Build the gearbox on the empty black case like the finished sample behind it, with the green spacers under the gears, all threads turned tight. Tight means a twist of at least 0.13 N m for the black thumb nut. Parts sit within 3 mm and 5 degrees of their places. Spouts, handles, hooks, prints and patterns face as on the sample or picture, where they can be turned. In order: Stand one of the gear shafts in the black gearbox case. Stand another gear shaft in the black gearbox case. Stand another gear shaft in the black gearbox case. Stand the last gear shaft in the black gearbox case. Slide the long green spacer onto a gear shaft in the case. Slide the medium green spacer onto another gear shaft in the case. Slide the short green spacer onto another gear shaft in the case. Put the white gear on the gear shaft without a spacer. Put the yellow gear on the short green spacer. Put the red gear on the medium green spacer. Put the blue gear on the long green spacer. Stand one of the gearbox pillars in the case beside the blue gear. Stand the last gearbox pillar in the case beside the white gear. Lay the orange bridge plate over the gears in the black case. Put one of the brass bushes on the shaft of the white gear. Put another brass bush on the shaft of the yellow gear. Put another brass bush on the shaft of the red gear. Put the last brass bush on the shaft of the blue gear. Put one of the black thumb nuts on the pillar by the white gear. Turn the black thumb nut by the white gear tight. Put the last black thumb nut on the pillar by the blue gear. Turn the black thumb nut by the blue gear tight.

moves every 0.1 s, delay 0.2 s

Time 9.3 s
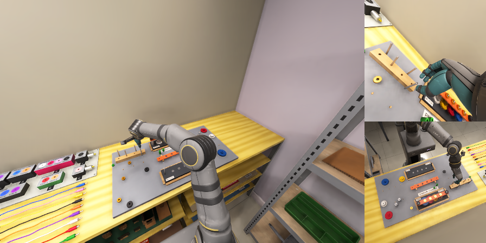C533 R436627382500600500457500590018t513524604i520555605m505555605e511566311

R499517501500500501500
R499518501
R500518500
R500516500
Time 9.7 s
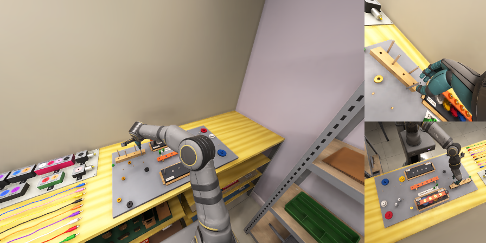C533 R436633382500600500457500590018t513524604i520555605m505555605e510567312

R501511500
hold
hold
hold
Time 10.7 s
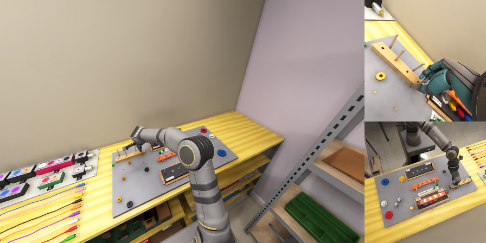C533 R436636382500600500457500590009t513528604i520550605m505550606e509567313

Rt500504500i500494500m500494500
Rt500504500i500495499m500495499
Rt500504500
Rt500501499i499498499m500499499
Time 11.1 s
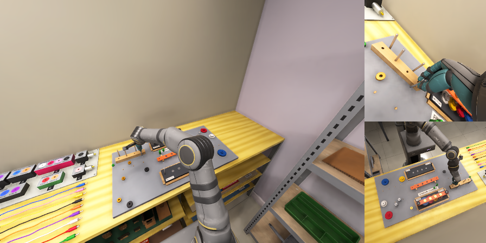C533 R436636382500600500457500590000t513532604i521544606m505543606e509567313

hold
R500495501t500501499i499498500m500498500
R500486501
R501477500
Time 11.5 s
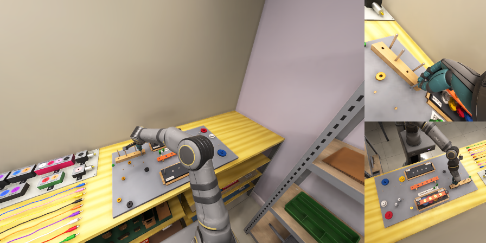C533 R436636382500600500457500590000t512533604i520543605m505542605e509567313

R501473500
R505476499
R512483498
R524491495
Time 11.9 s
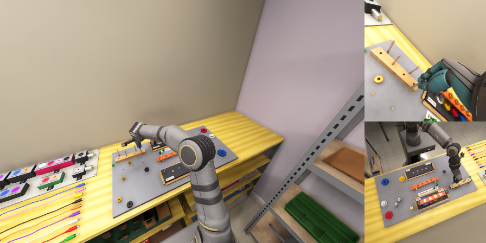C533 R437627382500600500457500590000t512532604i520542606m505541605e510566311

R536497491
R549500488
R559502486
R565502484
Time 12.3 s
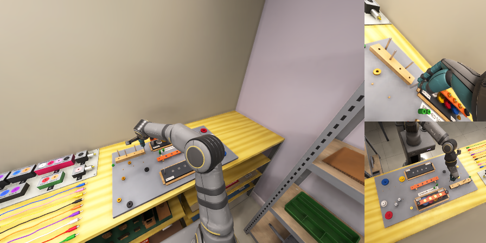C533 R449626379499600500457499590000t512532604i520542606m505541605e517560305

R567502483
R564502484
R558502486
R554503487499500499500
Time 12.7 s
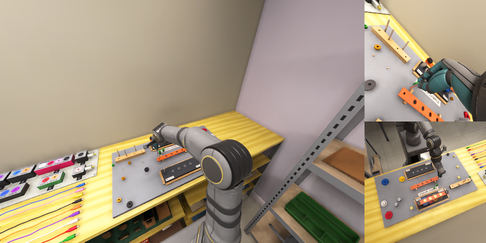C533 R469627373499600501457499590000t512532604i520542606m505541605e523553289

R556504487
R560503486
R562500485
R561499485
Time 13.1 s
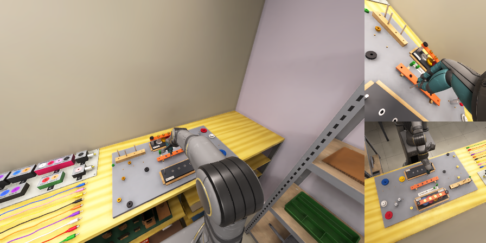C533 R489628368500600500457500590000t512532604i520542606m505541605e515551275

R553500487
R543502490
R529506494
R517510496
